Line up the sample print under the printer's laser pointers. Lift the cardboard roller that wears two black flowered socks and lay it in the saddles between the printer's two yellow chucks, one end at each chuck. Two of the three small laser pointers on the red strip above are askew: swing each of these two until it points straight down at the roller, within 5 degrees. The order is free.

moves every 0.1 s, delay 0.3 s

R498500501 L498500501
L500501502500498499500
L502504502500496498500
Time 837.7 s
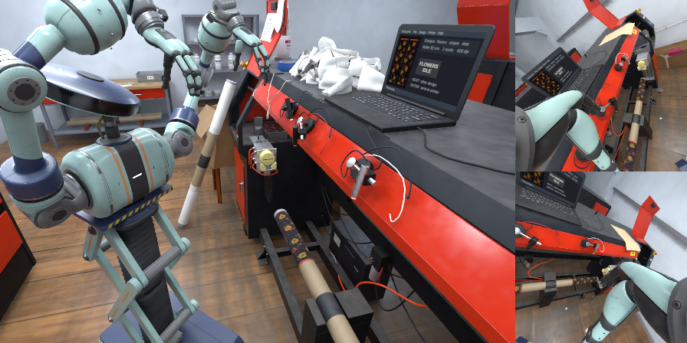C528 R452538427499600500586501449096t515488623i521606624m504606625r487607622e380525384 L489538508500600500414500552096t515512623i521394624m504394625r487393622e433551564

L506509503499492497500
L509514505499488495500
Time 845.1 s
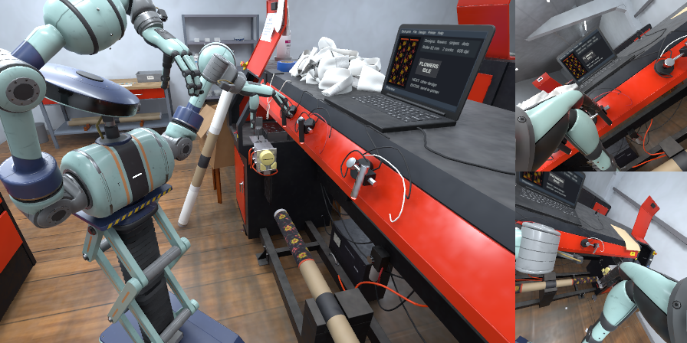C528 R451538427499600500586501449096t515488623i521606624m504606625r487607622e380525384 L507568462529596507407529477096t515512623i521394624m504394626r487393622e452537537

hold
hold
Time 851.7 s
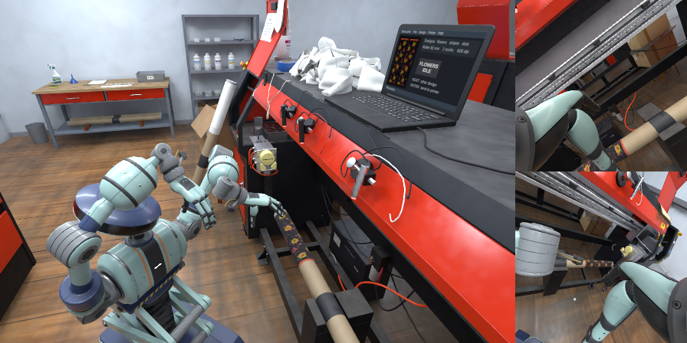C528 R452638427499600500586501449096t515488623i521606624m504606625r487607622e381624384 L506667462528596507407529477096t515512623i521394624m504394626r487393622e453636537

R531528493498494495500 L517527501
R536532492498493495500 L521532501
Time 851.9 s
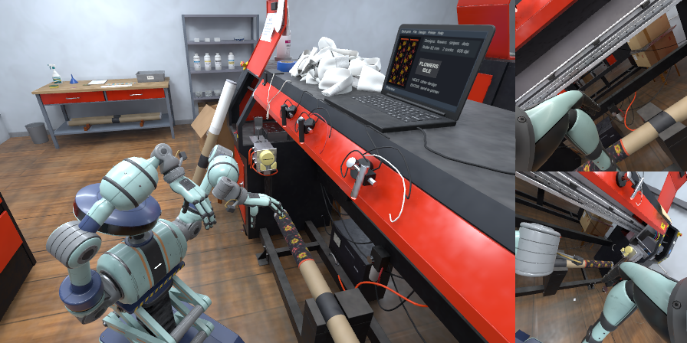C528 R453639427500600499587499450096t515488623i521606624m504606625r487607622e382625382 L507669462528596507407529477096t515512623i521394624m504394626r487393622e454637537

R538534492497492494500 L523535501
R538535492497492494500e522516483 L524536502500500499500e525513491
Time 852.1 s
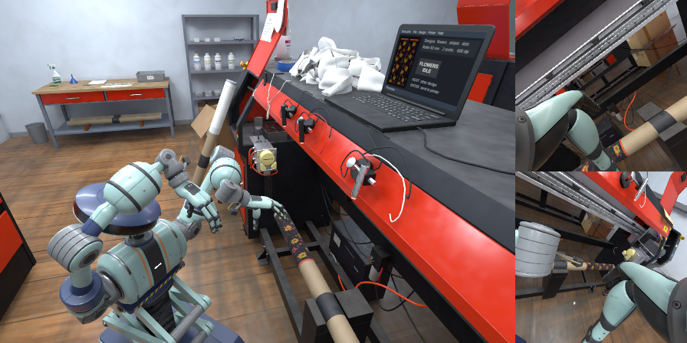C528 R459645426503600497588496454096t515488623i521606624m504606625r487607622e385627379 L511674462528596507407529477096t515512623i521394624m504394626r487393622e456639537

R537534492497492494500 L524536502e526514490
R537534493497492493500 L523536502e525514489
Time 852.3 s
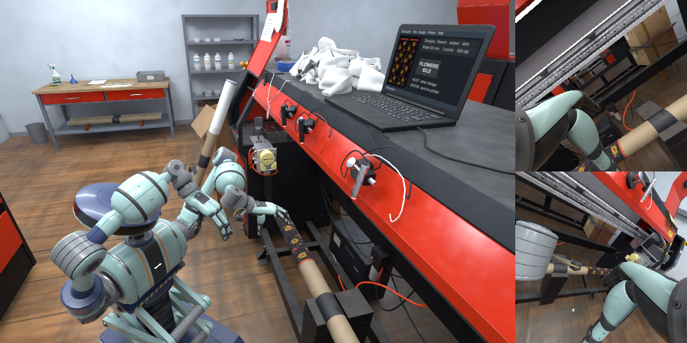C528 R468652424507600496591492459096t515488623i521606624m504606625r487607622e389629375 L516681463528596507407529477096t515512623i521394624m504394626r487393622e460641536

R538535492498492493500 L523536502
R538535491498492494500 L524536502
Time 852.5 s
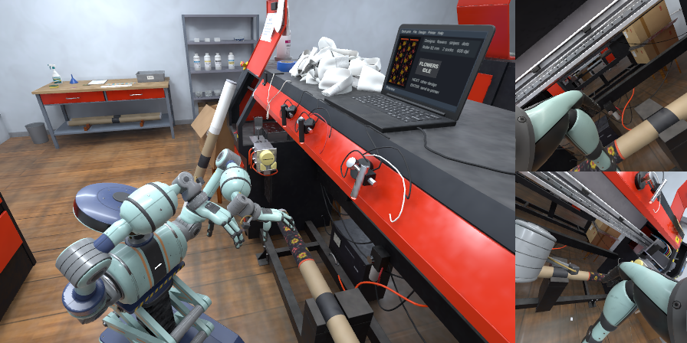C528 R477660422511599494593487464096t515488623i521606624m504606625r487607622e393632373 L522689463529595507407530477096t515512623i521394624m504394626r487393622e465644536

R538534491497492494500 L524536501
R538534492497492494500 L524536501
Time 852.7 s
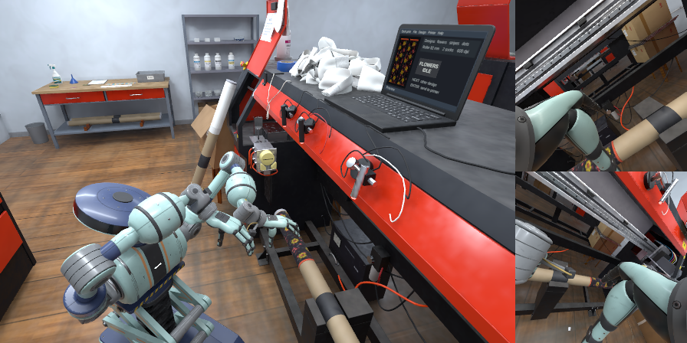C528 R485667420517598493594482471096t515488623i521606624m504606625r487607622e397635370 L527697463529595507407530477096t515512623i521394624m504394626r487393622e469647535

R537535492497492494500 L524536502
R538535492497493493500 L523535502
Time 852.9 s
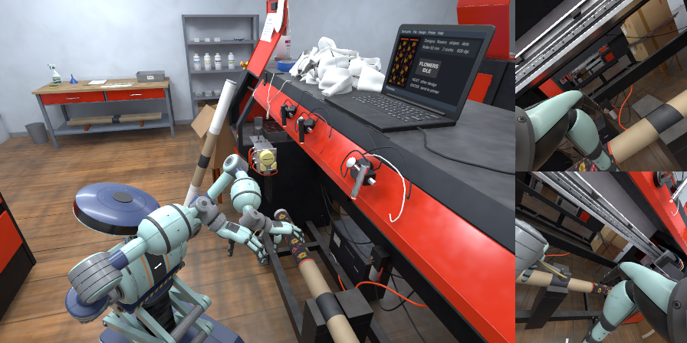C528 R492673419520598493595479475096t515488623i521606624m504606625r487607622e399637369 L531703463529595507407530477096t515512623i521394624m504394626r487393622e470648535

R538534492498493493500 L523535502500501499500
R538534491498492494500 L522535502
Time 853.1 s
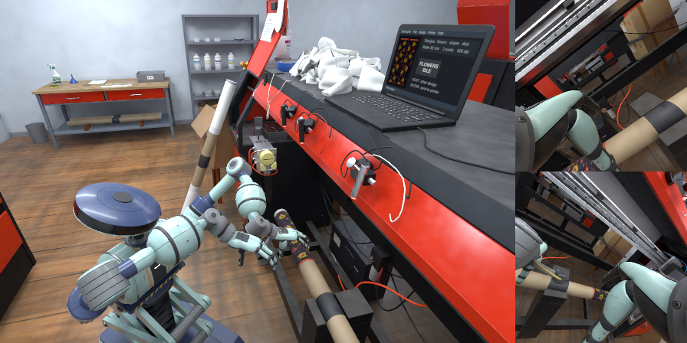C528 R502683417526596492595473483096t515488623i521606624m504606625r487607622e407644366 L538713464529595507408530477096t515512623i521394624m504394626r487393622e476652532

R538535490497492494500 L521535502
R538535491497492493500e526533498 L519533502
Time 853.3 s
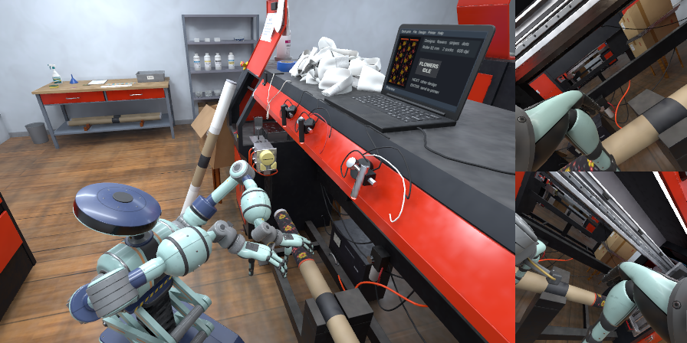C528 R511690415531595491594469489096t515488623i521606624m504606625r487607622e412649365 L543721464529595507408530477096t515512623i521394624m504394626r487393622e480656530

R537534491497492493500 L516532503
R537534491497492494500 L514530503
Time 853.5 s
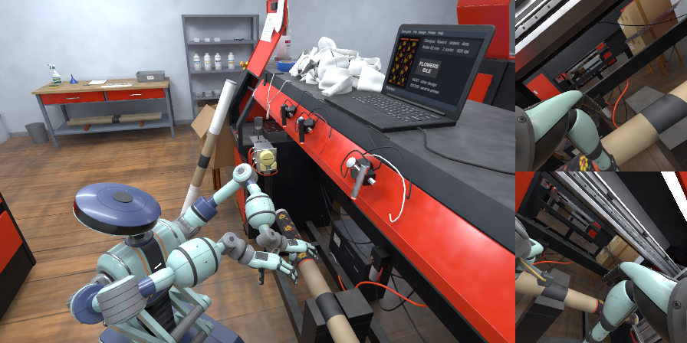C528 R520698413535593492593465496096t515488623i521606624m504606625r487607622e417655364 L549729464530595507407530477096t515512623i521394624m504394626r487393622e483659528

R538535491497493494500 L512529502
R538535490498493493500 L511528502
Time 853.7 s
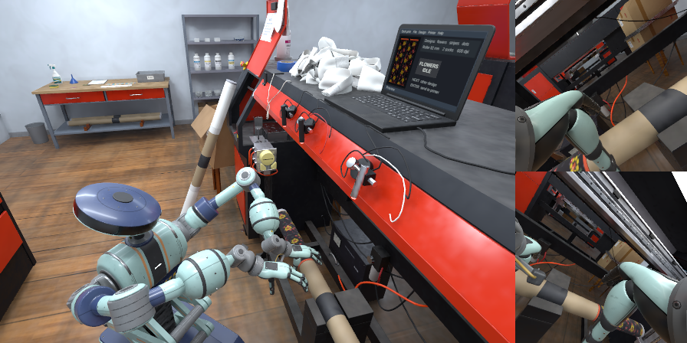C528 R528706411540591492592460502096t515488623i521606624m504606625r487607622e421661364 L553736465530595507408531477096t515512623i521394624m504394626r487393622e486662526

R537534490498492493500 L509527503
R535533491497493494500e523554509 L507526503
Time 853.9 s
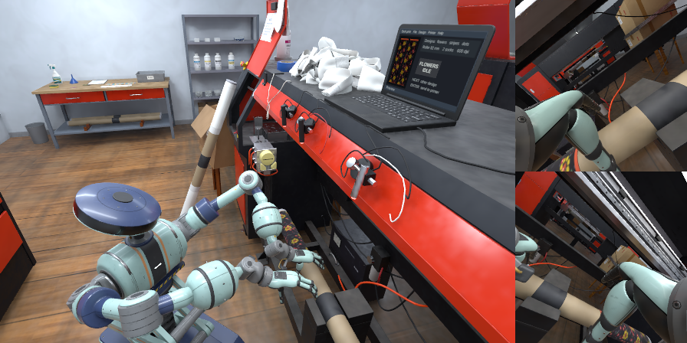C528 R537713409544590493590457509096t515488623i521606624m504606625r487607622e426668364 L556743465530595507408531477096t515512623i521394624m504394626r487393622e489666524

R532530492497494494500e521557511 L507524503
R523524493498495496500e516547512 L505520503
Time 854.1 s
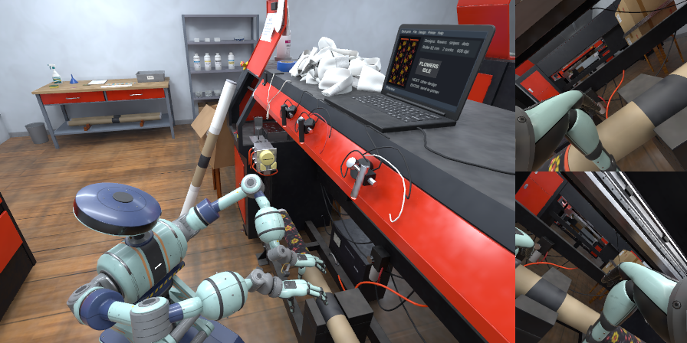C528 R546721408548587494587453515096t515488623i521606624m504606625r487607622e431677365 L559749465530595507408531477096t515512623i521394624m504394626r487393622e491669523

R513514494499497497500e510533510 L503513502
R505506498e506522508 L501506501
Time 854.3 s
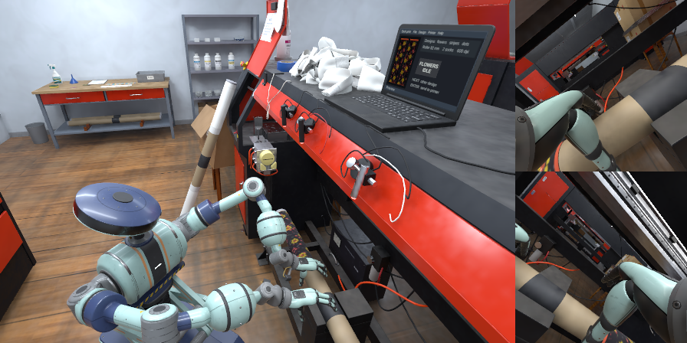C528 R553728406552585495584450521096t515488623i521606624m504606625r487607622e435688367 L560755466530595507408531477096t515512623i521394624m504394626r487393622e493672521

Re503512506
hold
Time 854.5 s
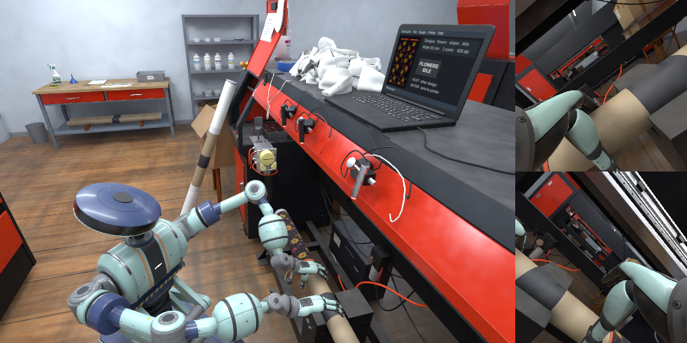C528 R559733405554584496582449524096t515488623i521606624m504606625r487607622e436694368 L562759466530595507408531477096t515512623i521394624m504394626r487393622e494674521

Li500502501
hold
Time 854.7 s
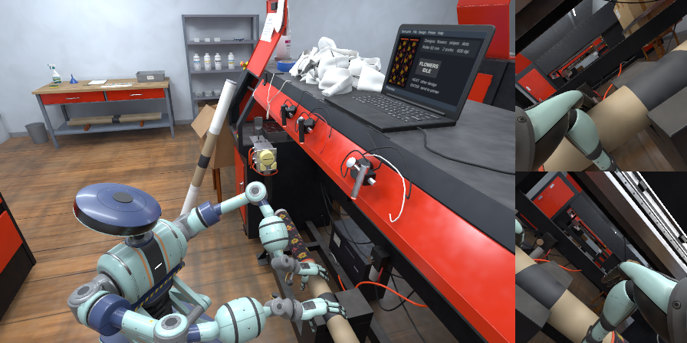C528 R560734405555583496581448525096t515488623i521606624m504606625r487607622e437696368 L562760466530595507408531477096t515512623i521393624m504394626r487393622e494674520

Li500503501
hold
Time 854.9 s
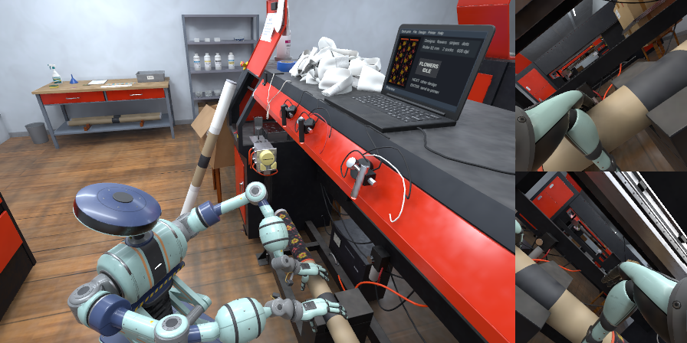C528 R560734405555583496581447525096t515488623i521606624m504606625r487607622e437696368 L562760466530595507408531477096t515512623i521393624m504394626r487393622e494674520

R496500501 Li500503501
hold
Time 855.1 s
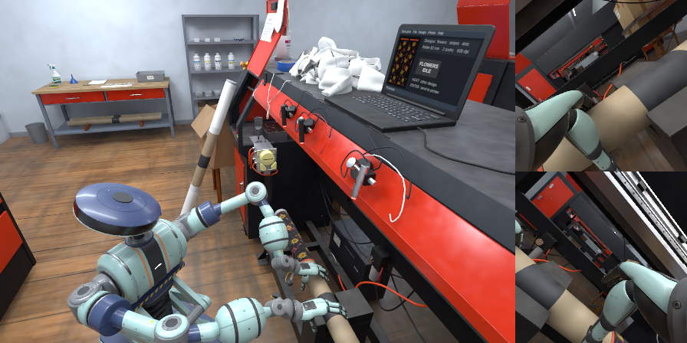C528 R560734405555583496581447525096t515488623i521606624m504606625r487607622e437696368 L562760466530595507408531477096t515512623i521393624m504394626r487393622e494674520

hold
hold
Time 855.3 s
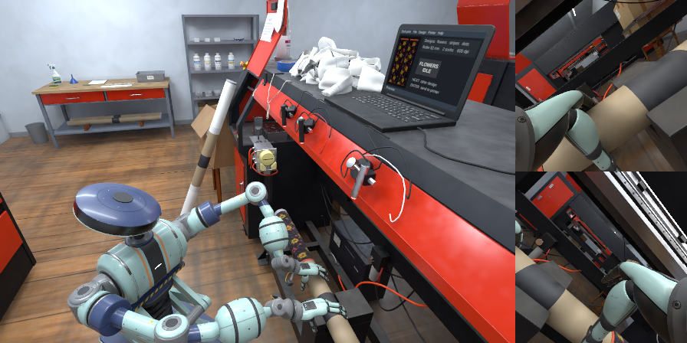C528 R560734404555583496581447525096t515488623i521606624m504606625r487607622e437696368 L562760466530595507408531477096t515512623i521394624m504394626r487393622e494674520

L499500501t500497501i500505502m500503500r500504500
L499501501t500495502m500505500r500505500
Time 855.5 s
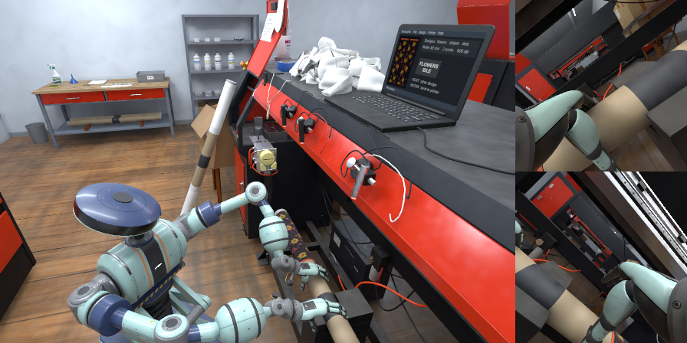C528 R560734404555583496581447525096t515488623i521606624m504606625r487607622e437696368 L562760466530595507408531477096t515512623i521394624m504394626r487393622e494674520

L499502501t500496501i500504501r500505500
L499503501t500496501i500501500m500504500r500505500
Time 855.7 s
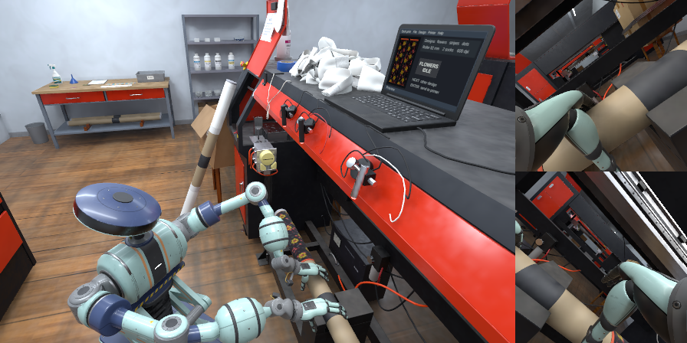C528 R560734404555583496581447525096t515488623i521606624m504606625r487607622e437696368 L562760466530595507408531477096t515512623i521394624m504394626r487393622e494674520

L499503501t500495500m500504500r500505500
L500502501t500495500m500504500r500501500
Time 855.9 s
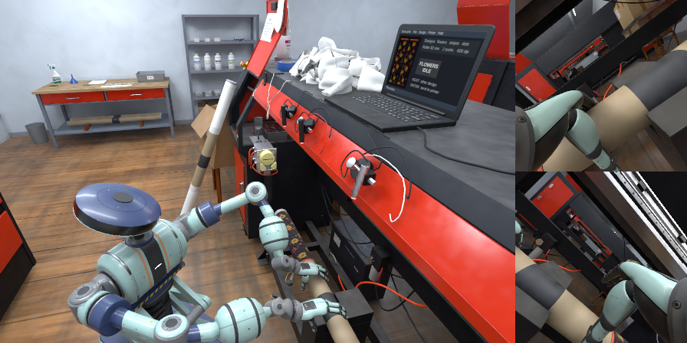C528 R560734404555583496581447525096t515488623i521606624m504606625r487607622e437696368 L562760466530595507408531477096t515509624i521394624m504398626r488398622e494674520

L499502501t500496500m500499500
L499502501t500496500r500499500
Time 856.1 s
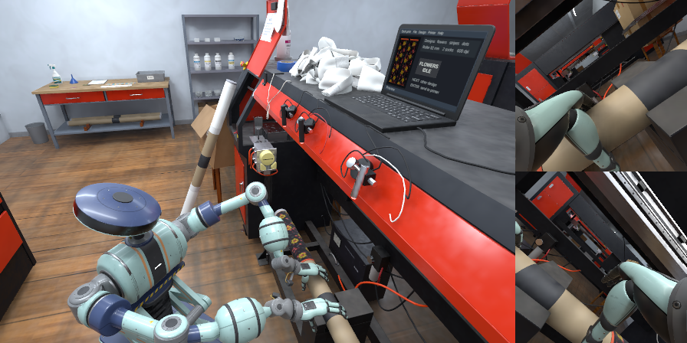C528 R560734404555583496581447525096t515488623i521606624m504606625r487607622e437696368 L562761466530595507408531477095t515507624i521394624m504399626r488400621e494675520

Lt500496500
L499502501t500496500i500501501
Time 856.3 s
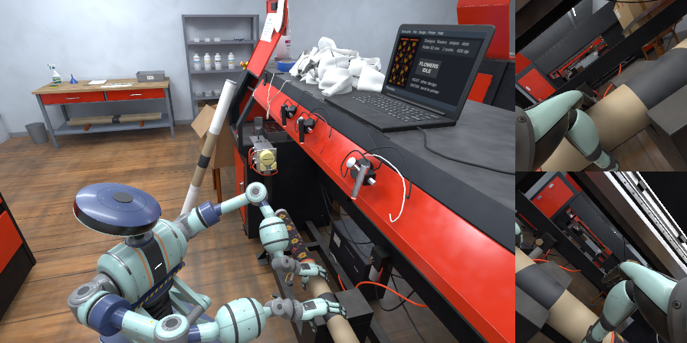C528 R560734404555583496581447525096t515488623i521606624m504606625r487607622e437696368 L563761466530595507408531477091t515503625i521394624m504400625r488400621e494675520

L500502501t500496500
Lt500496500
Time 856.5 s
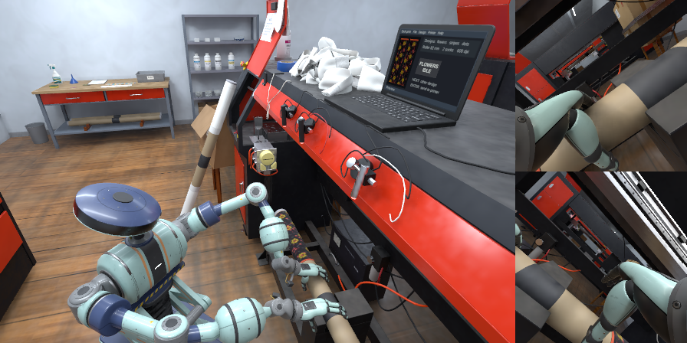C528 R560734404555583496581447524096t515488623i521606624m504606625r487607622e437696368 L563762466530595507408531477090t515501625i521393623m504399625r488399621e494675520

L499502500t499495500
Lt499495500
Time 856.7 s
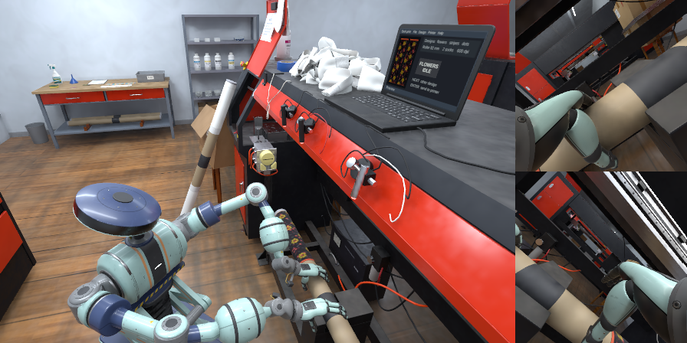C528 R560734404555583496581447525096t515488623i521606624m504606625r487607622e437696368 L563762466530595507408531477088t515498625i521392623m504399625r488399621e494675520

Lt500494500
L498501502t500493500
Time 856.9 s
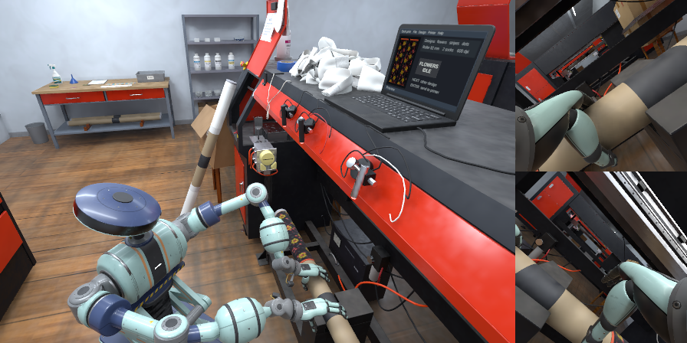C528 R560733404555583496581447525096t515488623i521606624m504606625r487607622e437696368 L563762467531595507408531477085t516495625i521391623m504399625r488399621e494675520

L497501507t501488499i500510503m500504500r500502501
L496501513t501477497i500517505m500507500r500504501
